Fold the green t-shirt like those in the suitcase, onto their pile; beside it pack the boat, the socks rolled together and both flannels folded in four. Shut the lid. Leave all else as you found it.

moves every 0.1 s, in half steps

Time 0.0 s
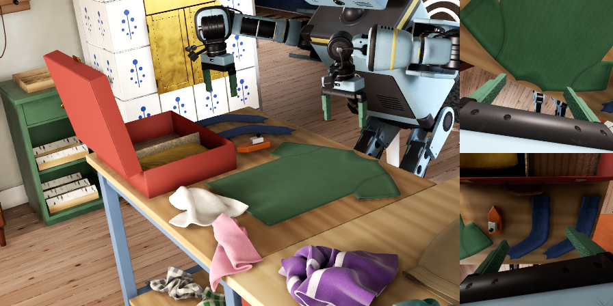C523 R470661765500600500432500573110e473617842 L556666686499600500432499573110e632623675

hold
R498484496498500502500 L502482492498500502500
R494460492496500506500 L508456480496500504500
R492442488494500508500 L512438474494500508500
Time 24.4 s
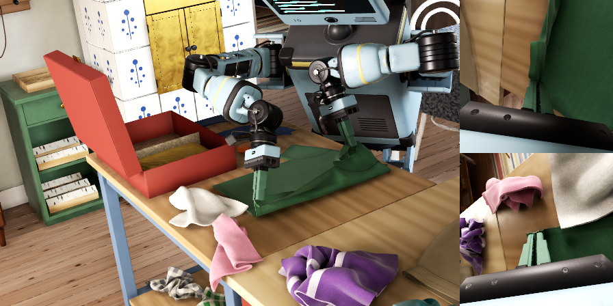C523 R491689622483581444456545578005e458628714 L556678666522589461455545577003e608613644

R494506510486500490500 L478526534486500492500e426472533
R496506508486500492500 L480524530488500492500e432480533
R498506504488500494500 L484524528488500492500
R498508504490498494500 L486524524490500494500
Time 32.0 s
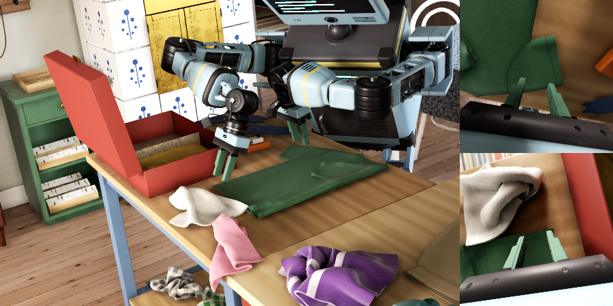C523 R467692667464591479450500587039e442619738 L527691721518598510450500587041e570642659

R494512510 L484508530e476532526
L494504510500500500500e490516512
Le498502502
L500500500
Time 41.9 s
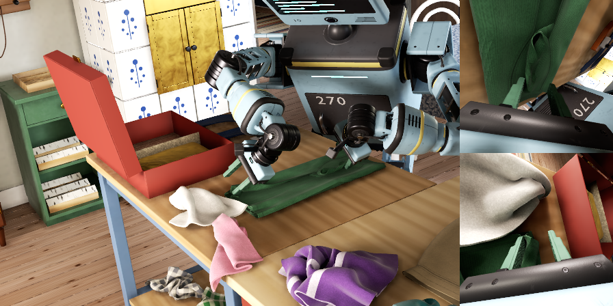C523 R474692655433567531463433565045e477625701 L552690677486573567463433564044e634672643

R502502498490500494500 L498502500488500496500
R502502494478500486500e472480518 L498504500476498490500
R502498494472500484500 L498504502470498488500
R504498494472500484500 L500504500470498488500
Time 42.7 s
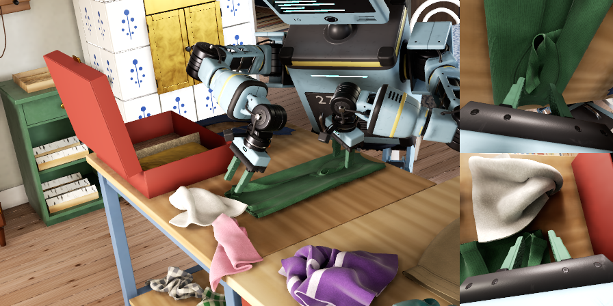C523 R475692652449586503453469583045e464620711 L551691677497594534453469583044e626663640

R504502492472498484500 L502502498472498488500e468468492
R504502490472500484500e466494532 L502504496472498486500e468454490
R504504490472500484500 L502504496470500486500e468442490
R506504492470500482500 L502502496472502488500e466438494
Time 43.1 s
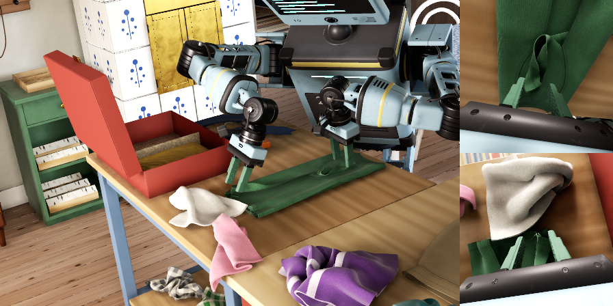C523 R476692650460590484450493586045e457619718 L552692676507599512451493587044e619653638

R506506492470500482500 L500502496472500488500e464440498
R506504490472500484500 L502502496472500488500e462438502
R506502488472500484500 L504500494472500488500e460438506
R508504486472500484500 L506500488474500488500e464440508
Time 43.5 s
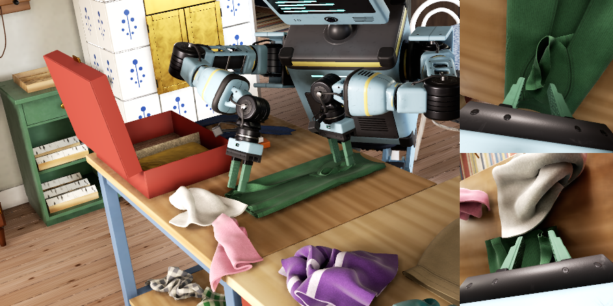C523 R478693648471589465451518585045e449621726 L552693675516598491451515586044e611640638

R510504484480500488500 L510500484482500492500e486456504
R510504484490498494500 L514500480492500496500e508472500
R512502480494498496500 L516500474496500498500
R514504478494500496500 L516502470498500498500
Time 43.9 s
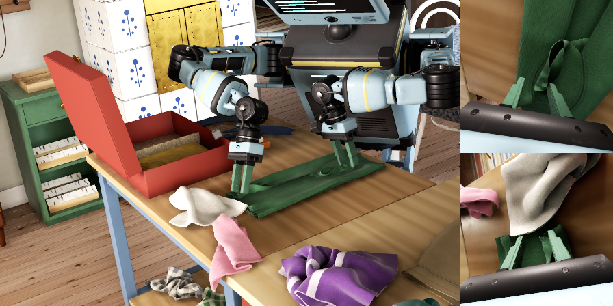C523 R480693644476587457452528583045e448623727 L555693670519597484451523584044e610633639

R514506478494500496500 L518502470498500498500
R514502480494500496500 L518500470498500498500
R514498484494500496500 L518496472496500498500
R516496488494498498500 L516494476498502498500
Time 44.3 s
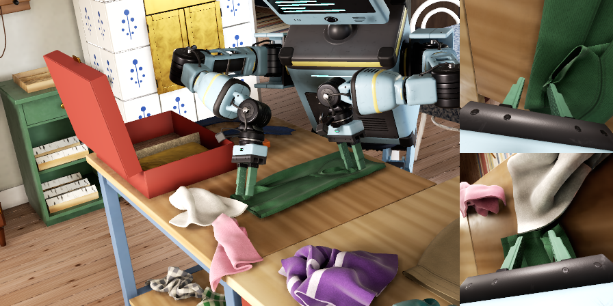C523 R483694640479586453453533582045e449625725 L559692664520596483452525584044e616633638

R518488498498490500500 L512488482500508502500
R522480508502482502500 L506482488504514504500
R522472516504478504500 L504478492506518506500
R524470522506476506500 L502474496506518506500
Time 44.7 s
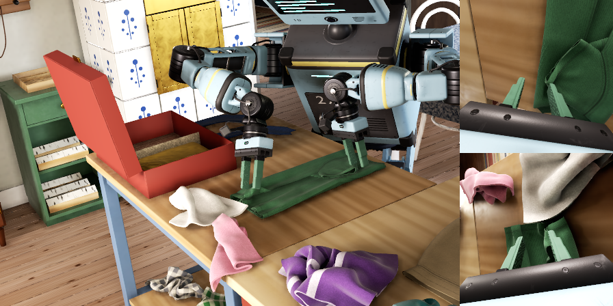C523 R488689642483586452442531575045e449623726 L560688661515598484460521589044e622632637

R524468522506476506500e498470514 L504472496506518506500
R524468522506476504500 L504474498508518506500
R524470524506476504500 L502476498508518506500
R522476522506478504500 L500478500506516506500
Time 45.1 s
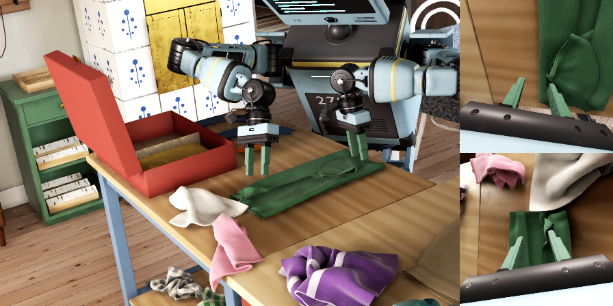C523 R493682647489587453428525564045e448618729 L561683661508599487472515595044e627630637

R514488514504486502500 L502488500504510504500
hold
hold
R500500500
R502498502500498500500
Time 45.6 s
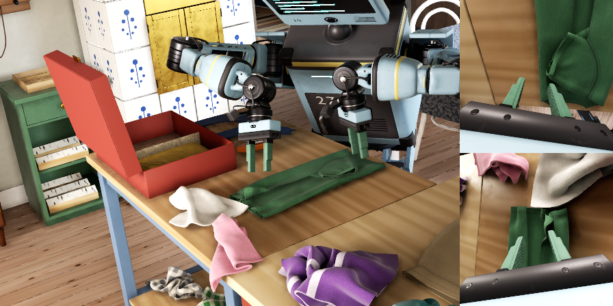C523 R494681648490588453425524562045e448617729 L561682661507599488475513596044e629630637

R512496512500486502500 L500496504500506502500
R522492522502472506500 L500494508502512504500e506492502
R526494528504466506500 L500494510502514506500
R526496528504466506500 L500496512504512506500
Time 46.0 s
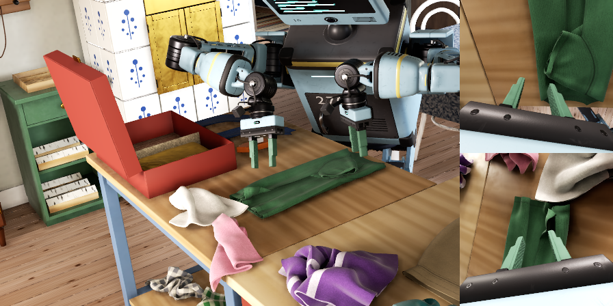C523 R498680652495588453415521548045e447616732 L561681662503599489481512597044e630629637

R524498528504466506500 L500498512504512504500
R526498528504466506500e494494512 L502498512504514504500
R526498530504466506500e496490512 L502498514504514506500
R526498530504466506500e496494510 L500496514502514506500
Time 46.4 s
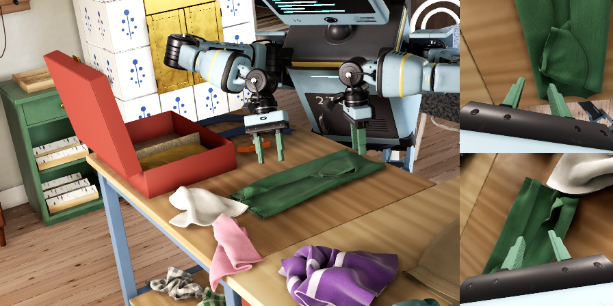C523 R504679659503589455405516525045e446615734 L561680665499600491491508599044e633630637

R526498530504466506500e496498508 L500496512502514504500
R526498530502466506500e496498508 L500498512504514504500
R526498530502466506500e498498506 L500498512504514506500
R526498530504464506500e498496506 L500498514504512506500
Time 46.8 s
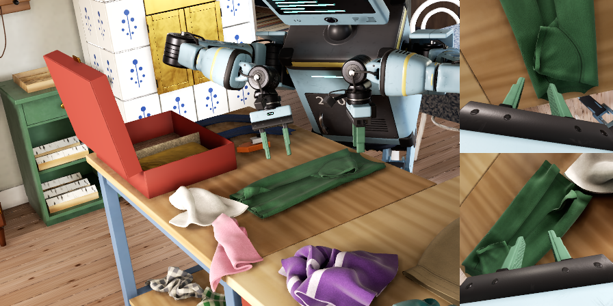C523 R509679665510590458401511500045e445614736 L561679667494600494501506600044e634631637

R526498530504464506500e500494504 L502498514504512504500
R526498530504466506500 L500498512504514504500
R526498530504466506500 L500496512502514506500
R526500530504466506497 L502498514502514506500
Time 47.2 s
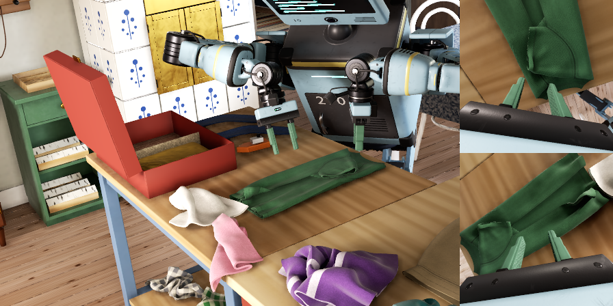C523 R514678671515592463403507478045e445613736 L561679670491600497509504599044e636632637

R524498530504466506500 L500498512504514506500
R524498532504466506500 L500498512504512506500
R524498532504466506500 L500496514502512504500
R524498530504466506500e506494494 L502496514502514504500
